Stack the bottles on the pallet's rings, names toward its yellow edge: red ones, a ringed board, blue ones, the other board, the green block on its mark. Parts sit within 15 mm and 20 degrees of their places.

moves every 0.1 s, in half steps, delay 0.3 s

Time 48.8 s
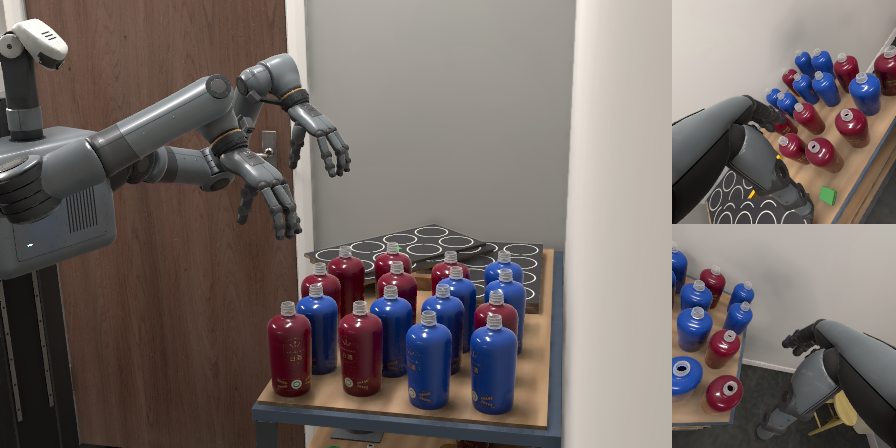C517 R466620633499600500580500440096t517487622i529606624m506607625r482607621e377592594 L483617729500600500420500560096t517513622i529394623m506393625r482393621e419632789

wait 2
Lr501511502
Lr504542495
Lr505563468
Lr504551450
Lr501524457
hold
Lr500501493
Lr500500495
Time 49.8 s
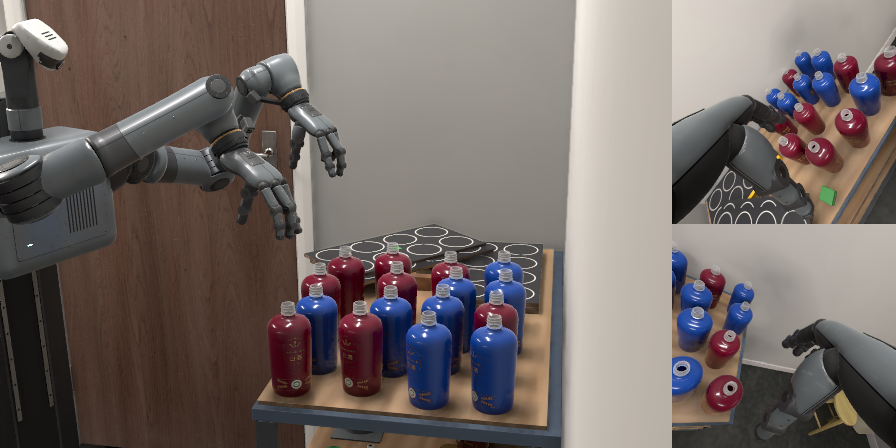C517 R466620633499600500580500440096t517487622i529606624m506607625r482607621e377592594 L483617729500600500420500560096t517513622i529394623m506393625r487459583e419632789

Lr500499496
Rr501490501
Rr504458495
Rr505437468
Rr504449448
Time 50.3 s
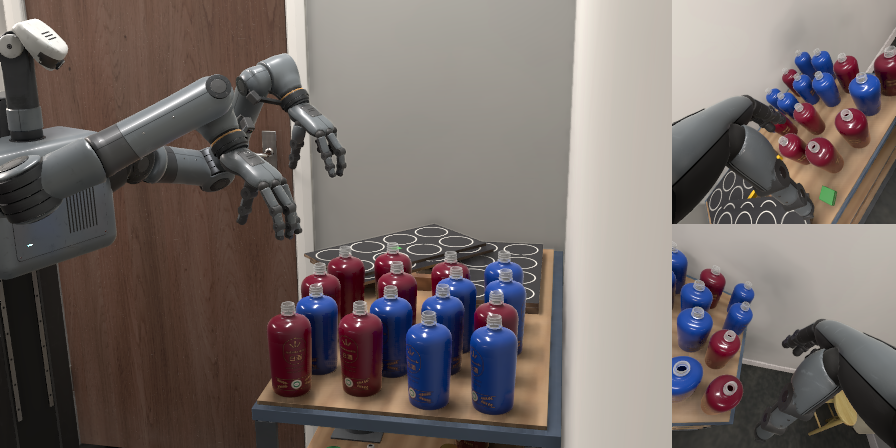C517 R466620633499600500580500440096t517487622i529606624m506607625r482606621e377592594 L483617729500600500420500560096t517513622i529394623m506393625r487460567e419632789

Rr501477454
hold
Rr500500492
hold
Rr500500499 B498500505
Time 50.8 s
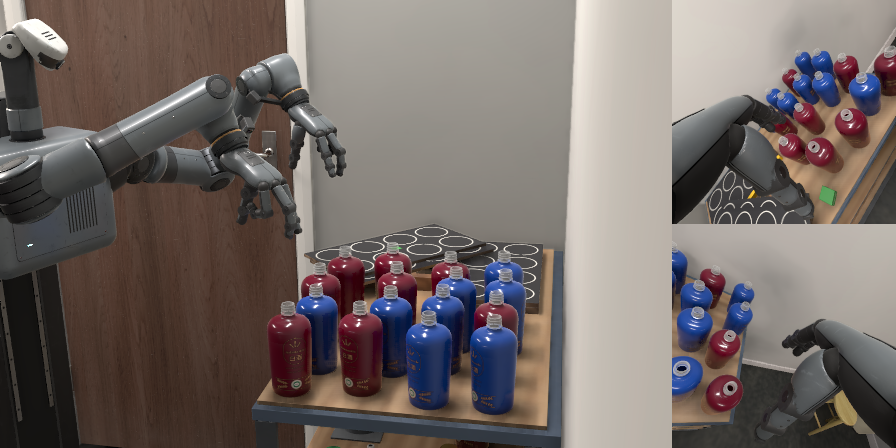C517 R466620633499600500580500440096t517487622i529606624m506607625r487540571e377592594 L483617729500600500420500560096t517513622i529394623m506393625r487460567e419632789

B493500516
B486500533
R496496507 L496498507 B479499549
R496496510 L495498511 B473498561
R496496510 B470498567
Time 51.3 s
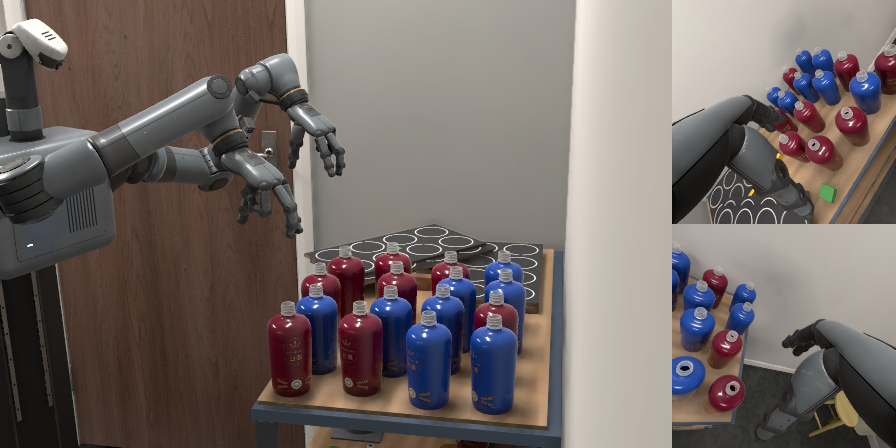C517 R467621637499600500582501442096t517487622i529606623m506607625r487540567e379592597 L481618733500600500418500558096t517513622i529394623m506393625r487460567e412632794

B469498568
L497498497 B470498567
B471498563
B475499555
B481499541
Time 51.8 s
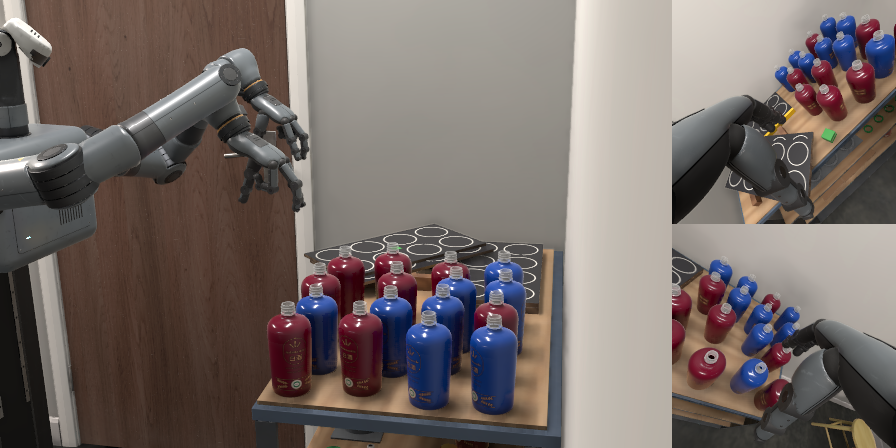C517 R463620679500600499593500464096t517487622i529606623m506607625r487540567e388592620 L454617776500600500407500537096t517513622i529394623m506393625r487460567e371632818

L504500496 B487499528
R506504491 B494500513
L507500493 B503500507
R506502494 B512500515
L504502499 B521500533
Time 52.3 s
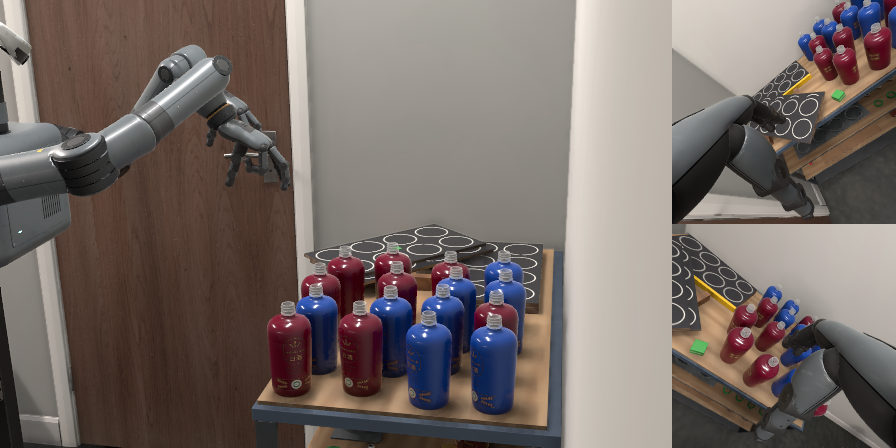C517 R454620707500600499598500480096t517487622i529606623m506607625r487540567e391592633 L429617801500600499402501520096t517513622i529394623m506393625r487460567e345632827

R504502504 B529501549
B537502561
R502502507 L500502506 B542503567
B545503570
B546503571
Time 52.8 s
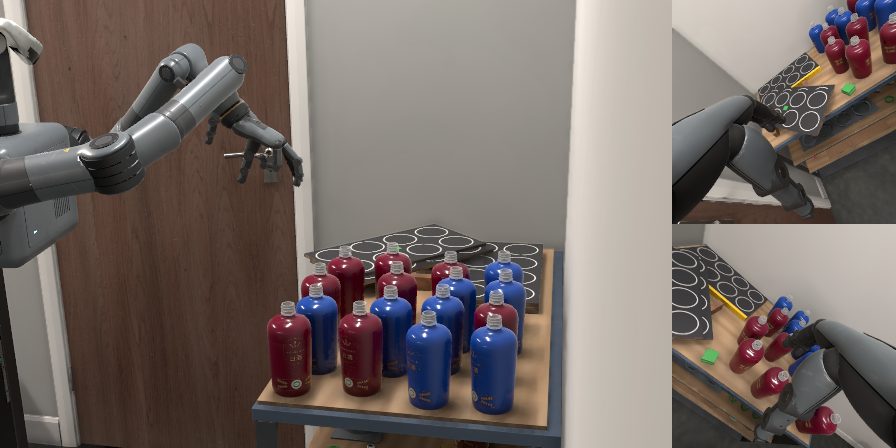C517 R464620719500600500600500490096t517487622i529606623m506607625r487540567e412592642 L429617811500600500400500510096t517513622i529394623m506393625r487460567e342632829

B546503570
B543503567
B538503559
B532502549
L497498497 B524501535
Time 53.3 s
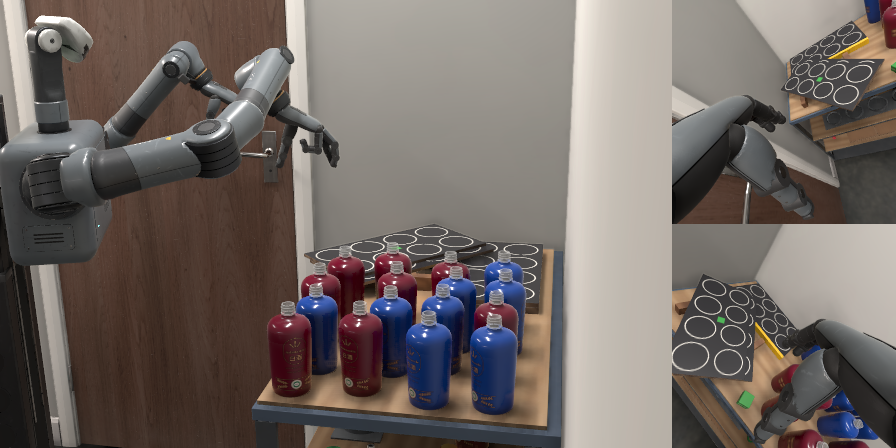C517 R481620759500600499599500517096t517487622i529606623m506607625r487540567e451592670 L422617837500600500401500483096t517513622i529394623m506393625r487460567e333632831

L499498496 B515501521
R498496493 L500496494 B507501508
R498496493 B506501493
B513500478
R504502499 L504500499 B523500463
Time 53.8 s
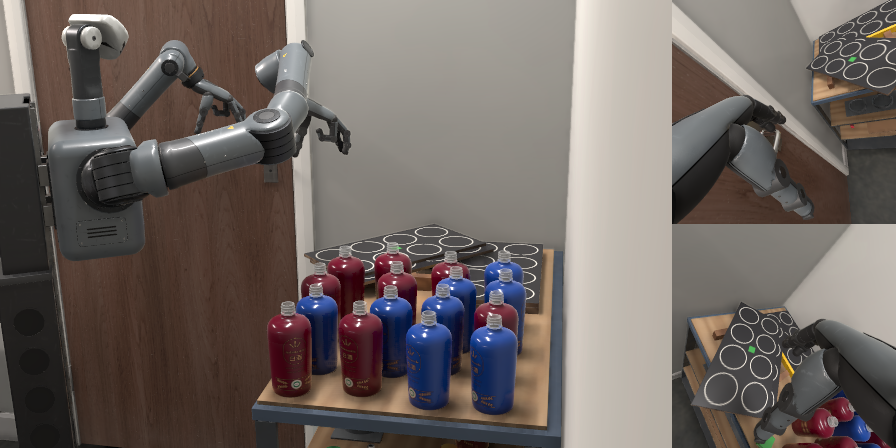C517 R485620782500600499595500532096t517487622i529606623m506607625r487540567e466592686 L416618850500600500405500468096t517513622i529394623m506393625r487460567e330632831

R514508500 L514504500 B532499450
R514508497 L516504498 B539498438
B544497430
B547497427
B548497427
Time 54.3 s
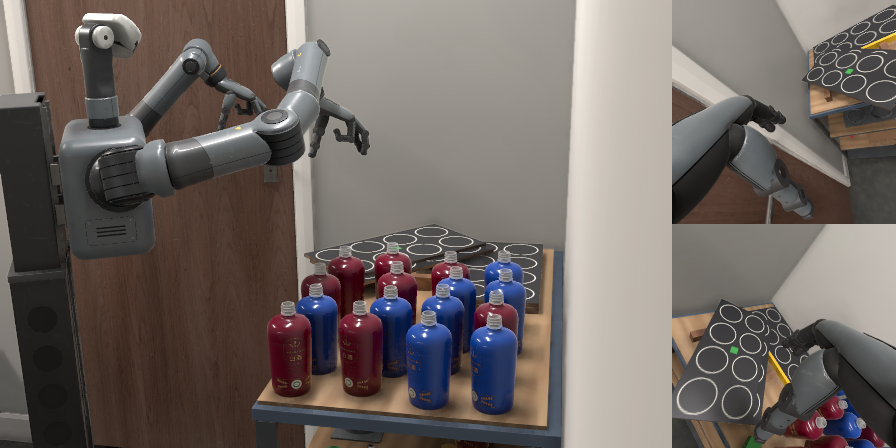C517 R503620769500600499598500520096t517487622i529606623m506607625r487540567e475592674 L442617846500600500402500480096t517513622i529394623m506393625r487460567e361632838

B546497428
B543497433
B538497441
B531498454
B523499467
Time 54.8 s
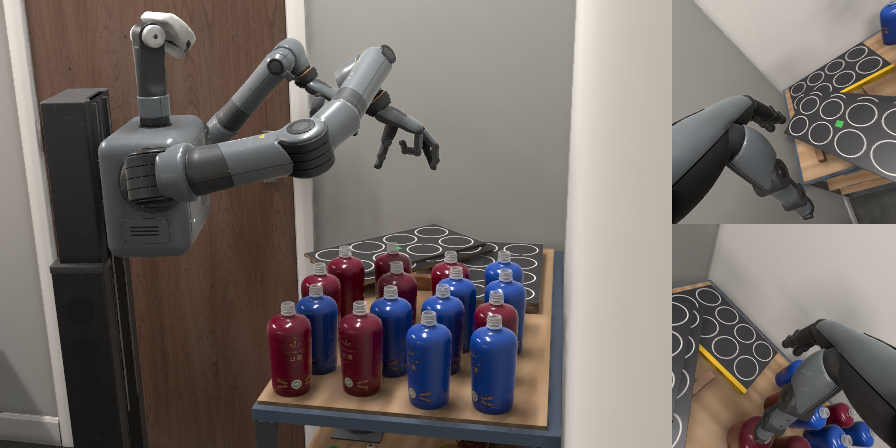C517 R540620732500600499600500493096t517487622i529606623m506607625r487540567e486592649 L502618823500600500400500507096t517513622i529394623m506393625r487460567e420632837

R493496504 L493498504 B513499483
R493496507
R493496507 L492498506
hold
hold
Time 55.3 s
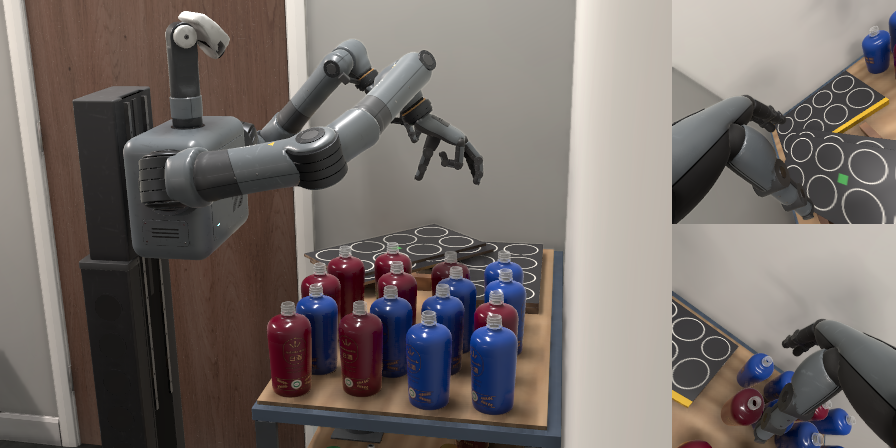C517 R554621710499600500598501480096t517487622i529606623m506607625r487540567e489592638 L529618805500600500402500520096t517513622i529394623m506393625r487460567e444632832

hold
hold
hold
hold
B500500500
